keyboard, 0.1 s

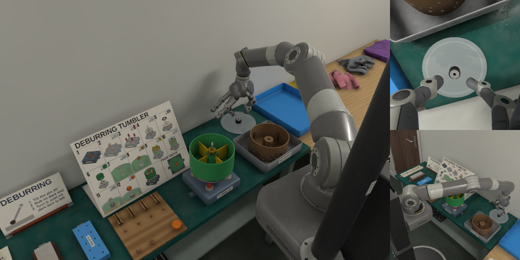R 209 932 1267, 0 100 0, -96 0 -28, 44, tips 0 -35 176, 30 124 157, 0 32 178, -30 124 157. Base. Camera 1812, 0 64 77, 100 1 0

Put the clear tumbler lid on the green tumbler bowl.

> a1 f14 w1
